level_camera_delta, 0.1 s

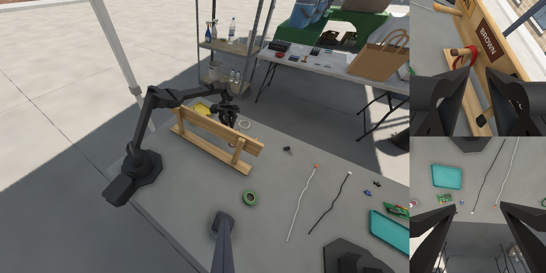R 622 340 135, -3 100 3, -90 -4 44, 66. L 116 477 441, 9 54 -84, -81 -45 -37, 24. Camera 663, 0 78 63, 100 0 0

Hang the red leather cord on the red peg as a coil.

R500500500 L503511488502501500500
